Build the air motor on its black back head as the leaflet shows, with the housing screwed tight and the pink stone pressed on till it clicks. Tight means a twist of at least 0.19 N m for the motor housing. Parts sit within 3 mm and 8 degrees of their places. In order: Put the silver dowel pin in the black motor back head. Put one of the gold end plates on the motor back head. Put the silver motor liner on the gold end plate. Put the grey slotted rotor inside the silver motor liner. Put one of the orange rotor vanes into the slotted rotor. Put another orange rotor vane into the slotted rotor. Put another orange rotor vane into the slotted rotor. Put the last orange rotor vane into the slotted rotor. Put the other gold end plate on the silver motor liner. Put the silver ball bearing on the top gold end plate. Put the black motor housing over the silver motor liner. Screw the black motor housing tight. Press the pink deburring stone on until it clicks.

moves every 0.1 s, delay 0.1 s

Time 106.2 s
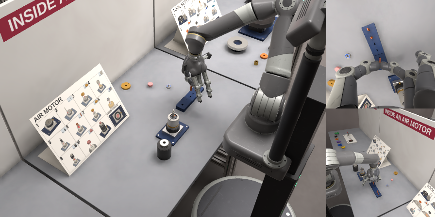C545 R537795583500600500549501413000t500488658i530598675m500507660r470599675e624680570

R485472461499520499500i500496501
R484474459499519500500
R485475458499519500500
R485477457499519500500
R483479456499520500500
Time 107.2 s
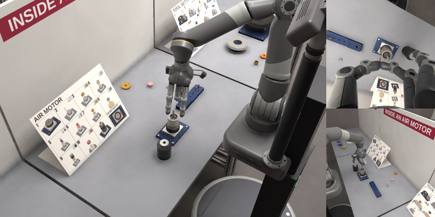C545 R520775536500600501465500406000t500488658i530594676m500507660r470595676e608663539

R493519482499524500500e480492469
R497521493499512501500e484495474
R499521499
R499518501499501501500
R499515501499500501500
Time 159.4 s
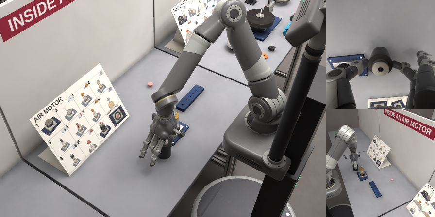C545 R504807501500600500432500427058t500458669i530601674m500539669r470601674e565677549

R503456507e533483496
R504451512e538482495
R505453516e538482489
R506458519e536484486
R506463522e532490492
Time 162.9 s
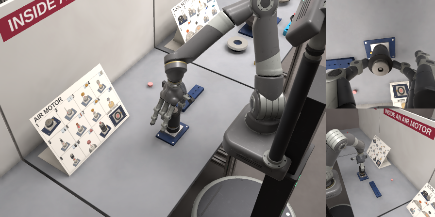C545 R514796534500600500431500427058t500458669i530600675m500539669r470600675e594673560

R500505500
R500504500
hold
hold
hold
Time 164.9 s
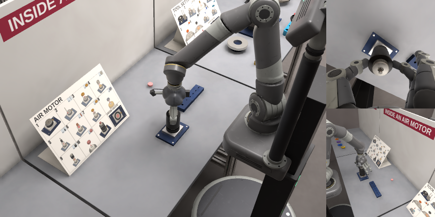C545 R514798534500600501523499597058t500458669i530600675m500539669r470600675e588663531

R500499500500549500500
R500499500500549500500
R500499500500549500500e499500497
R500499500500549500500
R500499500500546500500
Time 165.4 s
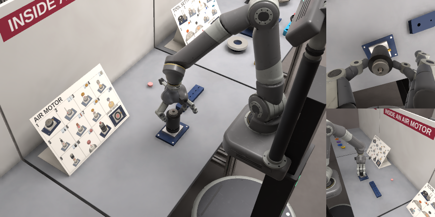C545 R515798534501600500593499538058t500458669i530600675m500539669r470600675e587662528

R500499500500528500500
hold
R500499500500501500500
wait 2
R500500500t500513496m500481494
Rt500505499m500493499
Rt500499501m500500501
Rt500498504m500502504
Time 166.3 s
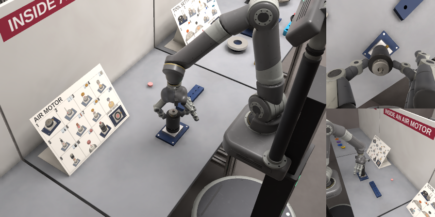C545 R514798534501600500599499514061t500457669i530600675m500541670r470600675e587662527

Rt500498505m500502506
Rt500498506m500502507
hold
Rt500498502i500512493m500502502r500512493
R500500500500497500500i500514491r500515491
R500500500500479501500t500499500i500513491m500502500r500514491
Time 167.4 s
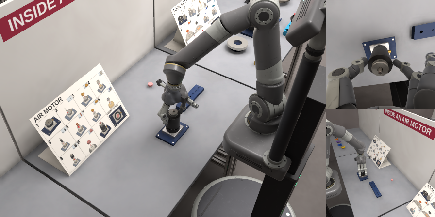C545 R514798534500600500559500581070t500452676i530622659m500545677r470617664e588662530

R500500500500449500500r500505496
R500500500500449500500r500505495e502502513
R499500500500449500500i500501500
R500500500500448500500r500504496
R500500499500446500500r500503497
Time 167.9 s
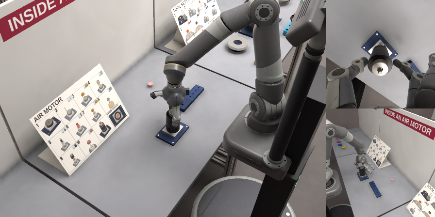C545 R514798534499600500464500593070t500452676i530625656m500545677r470620661e589663536

R500500500500447500500r500503497e503506520
R500500501500447499500
R500500500500447499500r500503497
R500500499500447500500r500503497e503509525
R500500499500446500500r500503497
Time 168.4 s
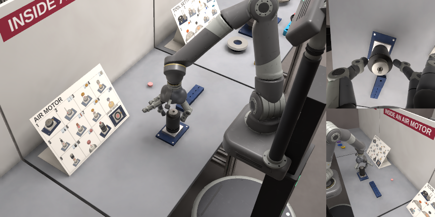C545 R514798534500600500401500516070t500452676i530625657m500545677r470618662e591667548

R500500500500446500500r500503497
R500500500500447500500e503513526
R500500499500447500500
R501500500501447500500
R500500500501447500500e501515523
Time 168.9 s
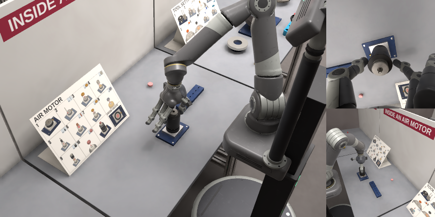C545 R514798534500600500436499423070t500452676i530625657m500545677r470616665e592674562

R500500499500448500500
R500500500500449500500
R501500500501450500500
R501500500501450500500
R501500500500451499500e499514517
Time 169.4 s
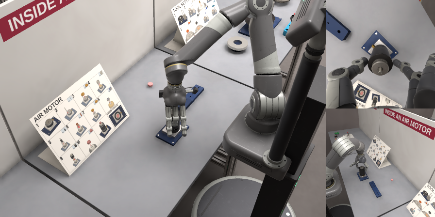C545 R514798534499600500521500402070t500452676i530625657m500545677r470616665e593681571

R500500500500456500500
R500501500500474500500r500506495
R500500500
hold
Rr500505496
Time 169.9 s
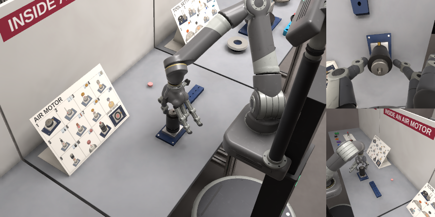C545 R515798534500600500574500433070t500452676i530625657m500545677r470618663e593686576

Rt500504493m500496492r500507494
hold
Rt500504493m500496493
Rt500503494m500496492
Rt500499501m500495492
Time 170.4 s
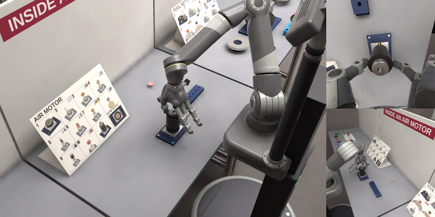C545 R515798534500600500574500432062t500456670i530625657m500541670r470624657e593685576

Rt500504501i500499501m500494500r500499501
Rt500511500i500496504m500486501r500496504
Rt500519496i500492507m500477498r500492507
R500500500500505500500i500491507m500476494r500491507
R500501500501523500500t500519492i500492507m500476491r500492507
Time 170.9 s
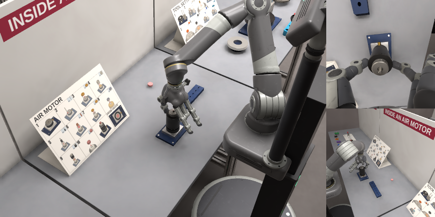C545 R515798534500600499573499432058t500458670i530620661m500538668r470620661e593685576

R500501500501541500500i500492506r500492506
R500501500500549500500i500492505r500492505e501489487
R500500500500551501500i500492505m500476493r500492505
R500500500500551501500i500494504m500477493r500493504
R500500500500551500500i500493504r500492504e499487483
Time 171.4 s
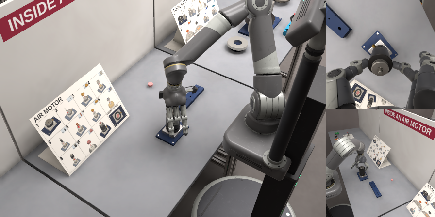C545 R514798534500600500500500400057t500458668i530607670m500538667r470607670e593679568

R500499500500552500500
R500499500501552500500i500497502r500493503
R500499500501553500500i500497501r500494503
R500499500500554499500e497487476
R500499500500553499500
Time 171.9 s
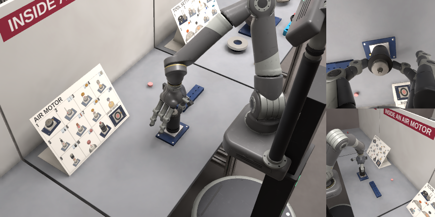C545 R514798534499600500415499448057t500458668i530600674m500538667r470597675e592671555

R500499501500553500500i500497501r500498501
R500499500501554500500i500495502e496489475
R500500500500554499500
R500500501499553499500
R500499500500553500500
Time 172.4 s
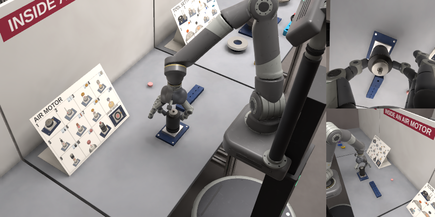C545 R514798534499600500412500547057t500457668i530595676m500538667r470595676e590665542

R500499500500553500500
R500499500499553499500e497497486
R500499500499553499500
R500499500500552500500
R500499500500551500500
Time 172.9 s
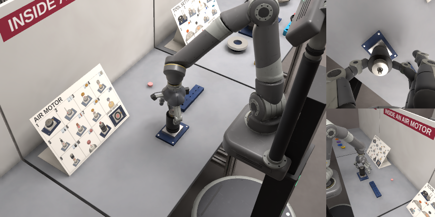C545 R514798534500600500495500600057t500457668i530594676m500538667r470595676e588663532

R500499500499551500500e499499494
R500500500499551500500
R500499500499551501500
R500499500499551501500
R500500500499549500500
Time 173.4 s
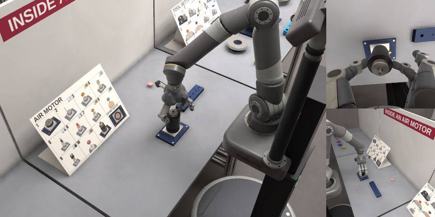C545 R515798534500600500575500567057t500457668i530594676m500538667r470595676e587662528

R500499500500542500500
R500499500500524501500
hold
hold
Rt500517495m500480495
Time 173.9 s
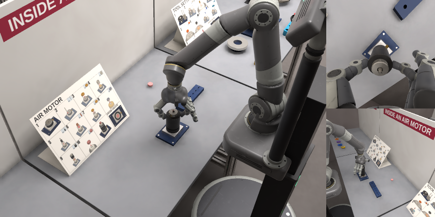C545 R515798534500600500599500513057t500457668i530594676m500538667r470595676e587662526

Rt500508498m500490499
Rt500500501m500500501
Rt500499502m500501503
Rt500499504m500502505
Rt500497507m500502507
Rt500496507i500511494m500505508r500511494
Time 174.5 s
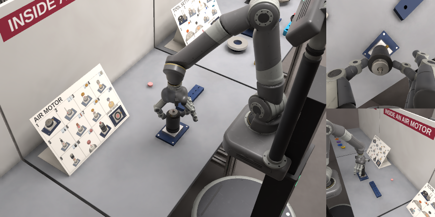C545 R515798534500600500599500514063t500455671i530594676m500541671r470595676e587662526

Rt500497503i500517491r500517491
Ri500517491r500520488
Ri500516490m500501500r500516489
Rt500501499i500514489r500513490
R500500500500485500500i500511491r500509492
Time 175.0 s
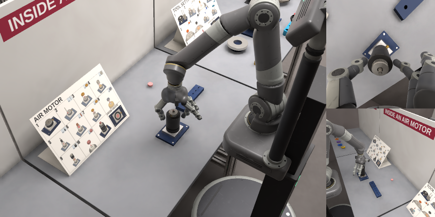C545 R515798534500600500599500514071t500451676i530615665m500546678r470616664e587662526

R500500500500465500500i500507494r500506495e501501508
R500500500500453500500
R500500501500450500500
R500500500500449500500
R499500500500449500500
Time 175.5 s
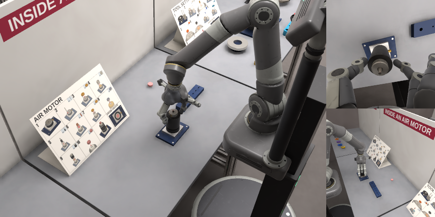C545 R515798534500600500563500577071t500452675i530624657m500546677r470624657e588662529

R499500501500449500500e502502511
R500500501500450500500
R500500500500449500500
R499500499500448500500e502503515
R499500500500447500500
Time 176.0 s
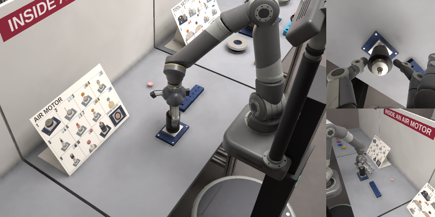C545 R514798534500600500469500595071t500452675i530624657m500546677r470624657e588664536

R500500501500447500500
R500500499500447500500e503506521
R500500499500447500500
R500500500500447500500
R500500500500447500500e503510526
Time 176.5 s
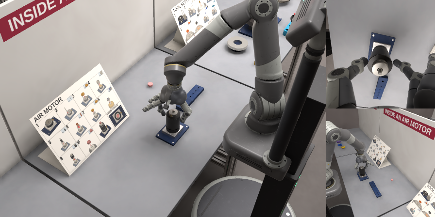C545 R514798534500600500405500532071t500452675i530624657m500546677r470624657e590666544

R500500499501447500500
R500500500501447500500e502513526
R501500499500447499500
R501500500500447499500
R500500500500447500500
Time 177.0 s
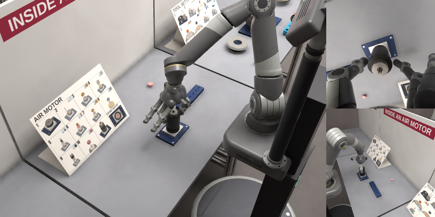C545 R514798534500600500431500428071t500452675i530624657m500546677r470624657e592674561

R500500500500448500500
R501500500501449500500e501515521
R500500500501449500500
R500500500500450500500
R501500500500451500500
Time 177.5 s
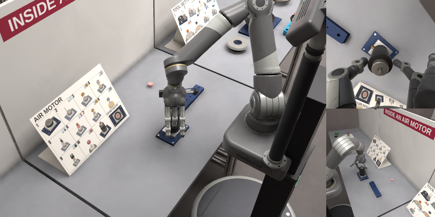C545 R514798534500600500524500403071t500452675i530624657m500546677r470624657e593682573

R501500500500453500500
R500500500500468500500
hold
R500500500501499500500
hold
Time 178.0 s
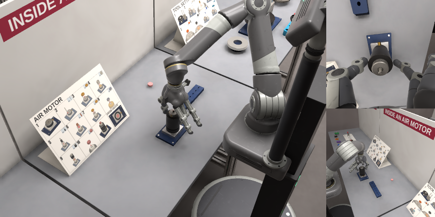C545 R515798534500600499573500432071t500452675i530624657m500546677r470624657e593685576

Rt500502496m500497496
Rt500505493m500495493
Rt500504493m500495493
Rt500505492m500496492
Rt500502498m500496493
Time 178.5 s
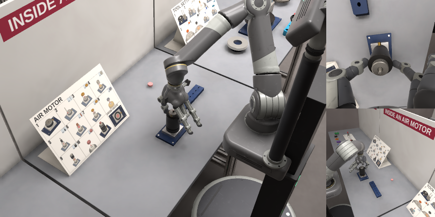C545 R515798534500600500573500431062t500456669i530624657m500541670r470624657e593685576

Rt500502501m500497500
Rt500508501i500495504m500488501r500495504
Rt500515498i500493506m500479498r500493506
R500500500500501500500t500518496i500492506m500475494r500492506
R500500500500517500500t500518495i500492506m500475491r500492506
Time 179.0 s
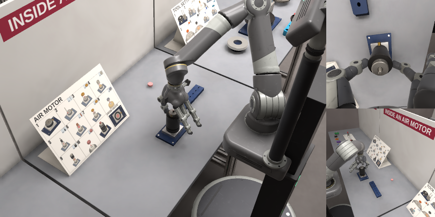C545 R515798534500600500573500431058t500457669i530619661m500538669r470620661e593685576

R500500500500537500500t500519493i500492506m500476491r500492506e500493492
R500501500500547500500i500492505r500492505
R499500500500550500500i500492505r500492505
R500500499500551500500t500517494i500492505r500492505
R500500500500551500500i500492505r500492505e500488484
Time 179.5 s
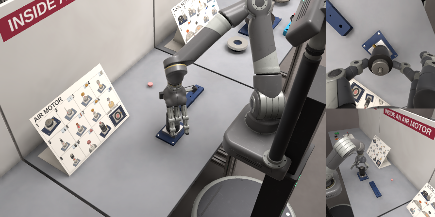C545 R514798534500600500505500400057t500458668i530607669m500538668r470608669e592679568

R500500500500551500500t500518494i500492505m500476492r500492505
R500500500500552500500i500492504r500491504
R500499500500554501500
R499499500500554501500
R500500500500553500500i500497501r500498501e497488477
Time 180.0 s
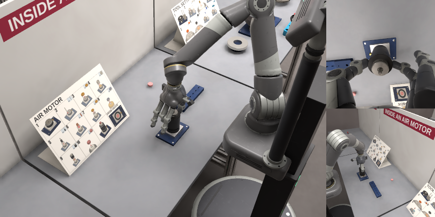C545 R514798534500600500418500443057t500458668i530597676m500538668r470596675e591671556

R500500500500553500500
R500499501500553500500
R500499501500553500500
R500500501499554500500e497493480
R500500501499553500500
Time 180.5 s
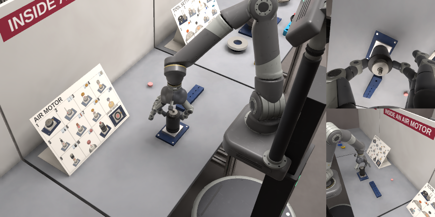C545 R514798534500600500409500542057t500458668i530594676m500538668r470594676e590666542

R500499500500553500500
R500499500500553500500
R500500500500553500500e498497487
R500500500500552500500
R500499500500551500500
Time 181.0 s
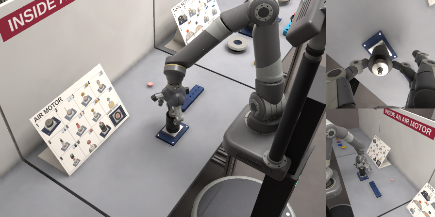C545 R514799534500600500489500599057t500458668i530594676m500538668r470594676e588663533

R501499500500551500500
R501500500499551500500
R500500500499551500500
R500499500500551500500e499499496
R500499500500549500500
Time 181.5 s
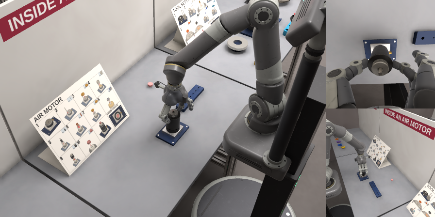C545 R515799534500600500577500563057t500458668i530594676m500538668r470594676e587662528

R500500500500546500500
R500499500500530500500
hold
R500500500500501501500
hold
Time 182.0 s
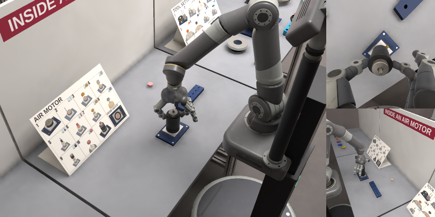C545 R515799534500600500599500513057t500458668i530594676m500538668r470594676e587662527

R500499500500500500500
hold
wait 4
R501499500
hold
hold
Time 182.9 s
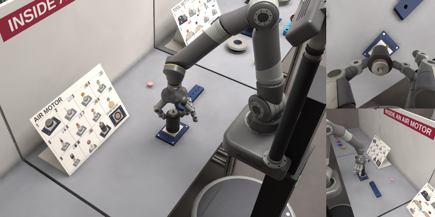C545 R515799534500600500599500513058t500457668i530594676m500538668r470594676e587662527

Rt500510497m500487497
Rt500501500m500498500
Rt500499502m500501503
R500499500t500499504m500502505
Rt500497506m500503506
Rt500497506m500503506
Ri500502499r500502499
Ri500515492m500502503r500515492
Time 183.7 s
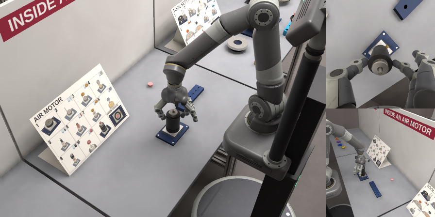C545 R515798534500600500599500513068t500452675i530594676m500543676r470594676e587662526

Ri500517491m500502501r500520489
Rt500500499i500517490r500517490
R500500500500490500500i500515490r500514490
R500500500500471500500i500513490m500501500r500512491
R500500500500456500500i500510492
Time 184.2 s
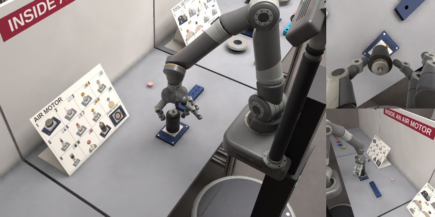C545 R515798534500600500597500526070t500452675i530617664m500545677r470616663e587662527

R500500501500451500500r500506495e502501508
R500500501500450500500r500502498
R500500501500449500500
R499500500500449500500i500501499
R499500499500450500500e502502512
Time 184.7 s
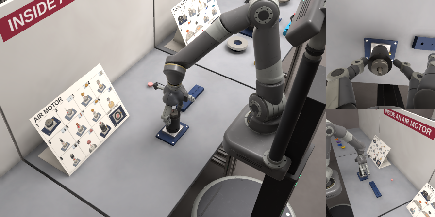C545 R515798534500600500535500594070t500452675i530624658m500546677r470624657e588663531

R499499500500449500500
R500499501500448500500
R500500500500448500500
R500500499500448500500e503505519
R500500500500447500500
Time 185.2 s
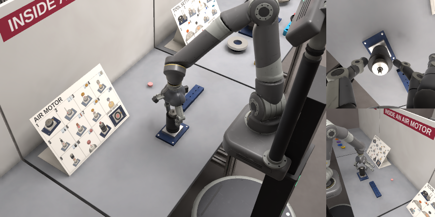C545 R514798534500600500440499580070t500452675i530625657m500546677r470624657e589664539

R500500501500446500500
R500500499500447499500
R500500499500447499500e502510526
R500500500500447500500
R500500500500447500500
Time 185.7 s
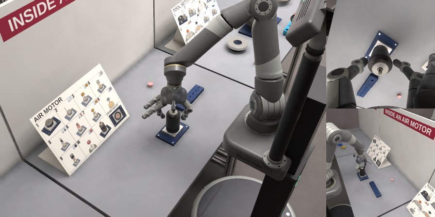C545 R514798534500600500401500488070t500452675i530625657m500546677r470624657e591669551

R500500499500447500500e502514527
R500501499500447500500
R501501500500447500500
R501500500501449500500
R500500500501449500500e500514521
